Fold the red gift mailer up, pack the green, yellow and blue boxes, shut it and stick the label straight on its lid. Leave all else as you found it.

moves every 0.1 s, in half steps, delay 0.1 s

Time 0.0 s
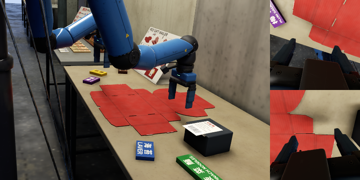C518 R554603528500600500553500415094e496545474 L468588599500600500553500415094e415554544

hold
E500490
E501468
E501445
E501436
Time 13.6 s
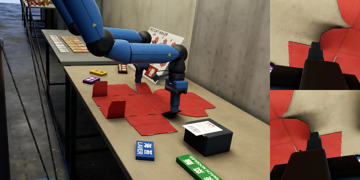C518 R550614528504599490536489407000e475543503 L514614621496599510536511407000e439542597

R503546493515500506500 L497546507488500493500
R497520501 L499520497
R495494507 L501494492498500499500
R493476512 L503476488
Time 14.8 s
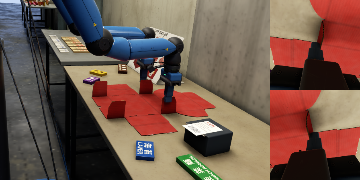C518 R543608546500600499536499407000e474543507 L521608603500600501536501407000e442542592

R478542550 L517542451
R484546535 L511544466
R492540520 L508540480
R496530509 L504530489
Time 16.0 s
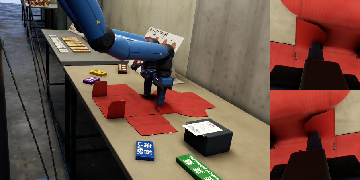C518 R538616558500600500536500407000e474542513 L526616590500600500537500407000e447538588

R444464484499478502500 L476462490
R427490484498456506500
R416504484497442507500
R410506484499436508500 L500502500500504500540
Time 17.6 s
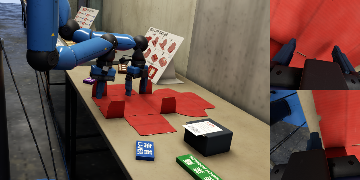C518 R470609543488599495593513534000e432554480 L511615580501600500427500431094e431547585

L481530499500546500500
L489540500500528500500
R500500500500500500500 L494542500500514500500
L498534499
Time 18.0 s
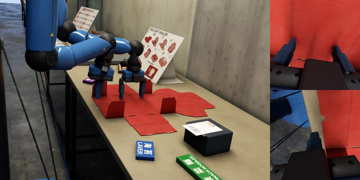C518 R469609543487599495592514536000e432554480 L507621580500600500408500462094e428548585

L497530501
L497530501500500500500
hold
hold
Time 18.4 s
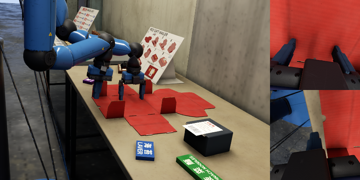C518 R468609543488599495592513536000e432553480 L507622580500600500407500463094e429548585

hold
hold
R506500502
R509502504
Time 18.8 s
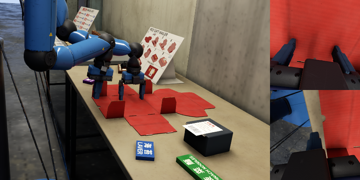C518 R469609543487599495592513536000e432554480 L507622580500600500407500463094e429548585

hold
hold
hold
R506532502 L498528499
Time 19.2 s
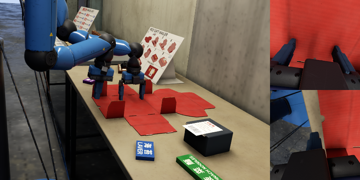C518 R469610543487599495592513536000e432554480 L507622580500600500407500463094e429548585

R506562500499500502500 L498526499
R506560500
R507544503
R507526503
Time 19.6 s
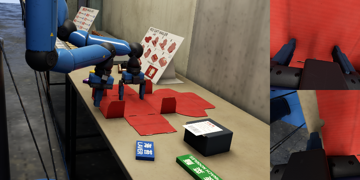C518 R470619543487599495592514536000e432554481 L507622580500600500407500463094e429548585

R510510502
R517504505
R523502507
R520500508
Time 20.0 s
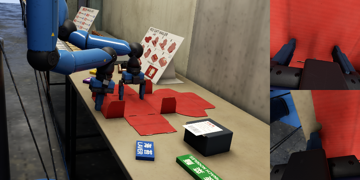C518 R471623544486599495592514536000e433554483 L507622580500600500407500463094e429548585

R517498507
R514492508501500498500
R514484508
R516474508 L496526500
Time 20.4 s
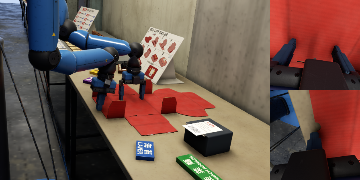C518 R472622544486599494592516536000e434554484 L507622580500600500407500463093e429548585

R519468512
R523466513
R526466515
R528468515
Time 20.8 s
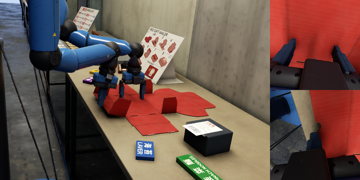C518 R474616544485599494592516536000e435554484 L507622580500600500407500463093e429548585

R526470515502502494515
R500468504506500491500
R474466494507500488540
R477478493507500481540
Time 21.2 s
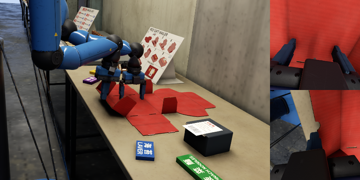C518 R475609545488599495592513536000e435554485 L507622580500600500407500463093e429548585

R500496500510500476540
R522524509510500476529
R533548513510500476500
R524552510512500470500
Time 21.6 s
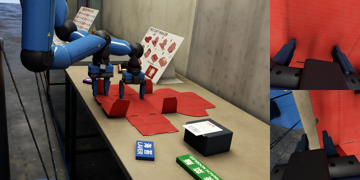C518 R474608545505600501593495536045e430553476 L507622580500600500407500463093e429548585

R507542503514500465500
R503530499515500463500
R506520500513500467500
R515510506511500477500
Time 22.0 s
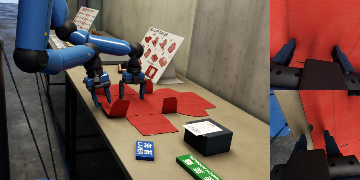C518 R477618546530595511588468535045e428552467 L507622580500600500407500463093e429548585

R522500511508500486500
R526486510502500494500
R526474510499500502500
R530468512496500511500
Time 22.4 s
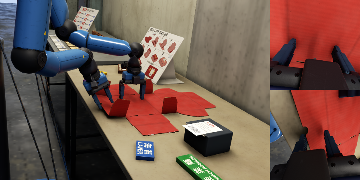C518 R480617547541590516584456533046e428551465 L507622580500600500407500463093e429548585

R537466515493500519484
R545472518490500524500
R546478520488500530468
R542488519487502533500
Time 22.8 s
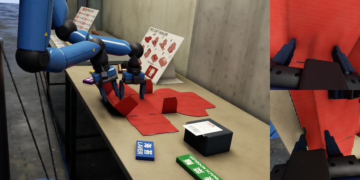C518 R486610549529595511589469535046e429553474 L507622580500600500407500463093e429548585

R535498514487502533460
R520508508489500528465
R507514503491500522500
R502518501495500513500
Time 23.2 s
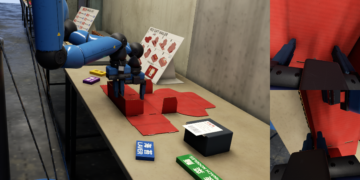C518 R492609552505600502593494536006e439554489 L507622580500600500407500463093e429548585

R498522499
R496524499
L497520501
L510496506
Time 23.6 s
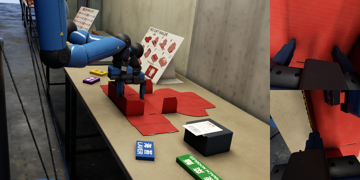C518 R492609552501600500593499537003e441554491 L507622580500600500407500463093e429548585

L529468514
L566450528
L586454543
L578468563
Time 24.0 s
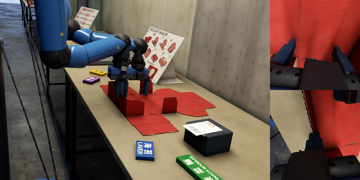C518 R492609552501600500593499537003e440554491 L514616583501600500407500463094e435545586

L553482579
L519494578
L491502565
L487504538
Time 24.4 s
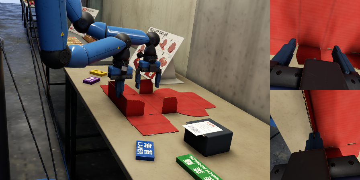C518 R492609552501600500593499537003e440554491 L525611599500600499407500463094e447539591

hold
L502502501
L504502501
hold
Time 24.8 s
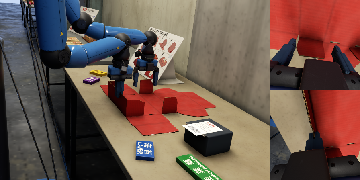C518 R492609552501600500593499537003e440554491 L523611603501600500407500463094e445540593

hold
L503504503
L505504504
hold
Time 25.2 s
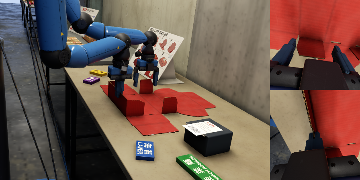C518 R492609552501600500593499537003e440554491 L523612604501600500407500463094e445540593

hold
L504504501
hold
L499502502
R496522499 L493502502
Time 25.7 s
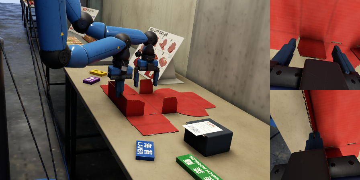C518 R492609552501600500593499537003e440554491 L523612604501600500407501463094e446539593

L487500499
L486490497499500502500
L480482492
L472478489
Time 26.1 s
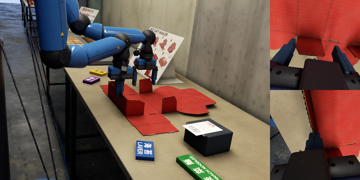C518 R492609552501600500593499537003e440554491 L521610603501600500407501463094e443541593

L465478486
L457480483
L453488484500500504492
L455494484
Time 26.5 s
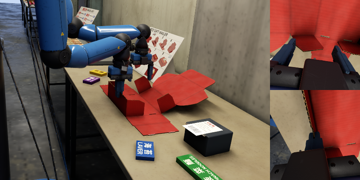C518 R492609552500600500593499537003e440554491 L514603600502600501407502463094e435545591

L459500484498500506484
L461508485
L460514486498500506480
L462522487
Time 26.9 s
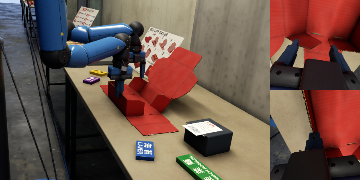C518 R492609552501600500593499537003e440554491 L506601597503600501407503463073e427549590

L466526489
L469530490
R498518499 L475532492497500507500
R498512499 L484534496
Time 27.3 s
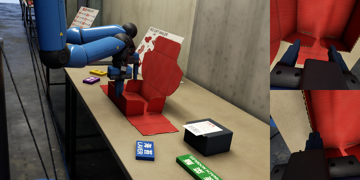C518 R492609552501600501593498537003e440554491 L499603594503600501407503463072e420551588

R498506499 L492534499497500507494
hold
hold
hold
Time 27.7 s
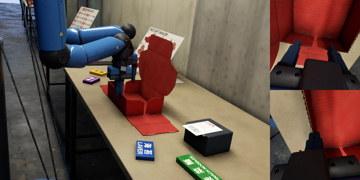C518 R492609552501600500593498537003e440554491 L498604594502600501407502463070e418551588

hold
hold
R500506500499500502510
hold
hold
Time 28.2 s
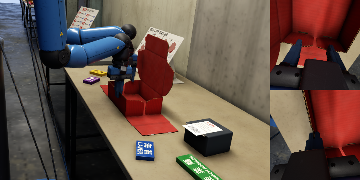C518 R492609552501600500593499537003e440554491 L498604594501600500407501464064e418551588

hold
hold
hold
R504490501 L499528502
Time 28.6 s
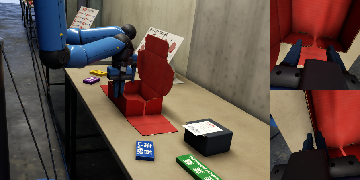C518 R491610551500600500593500537013e440554491 L498604594501600500407501464064e418551588

R504462501
R514446493497510501500
R537456467496532500500
R556472445496550500500
